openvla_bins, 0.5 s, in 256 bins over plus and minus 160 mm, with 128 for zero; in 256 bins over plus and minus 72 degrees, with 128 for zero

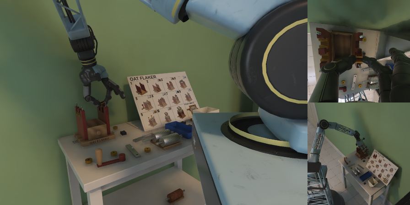R -238 -5 910, 14 85 51, 78 -41 47, 11, tips 0 -18 175, 30 95 176, 0 17 177, -30 94 177. Base. Camera 1155, -4 -98 -22

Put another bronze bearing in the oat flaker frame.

132 129 130 118 129 131 0 128 128 128 128 128 128 128 128 128 128 128 128 128 128 128
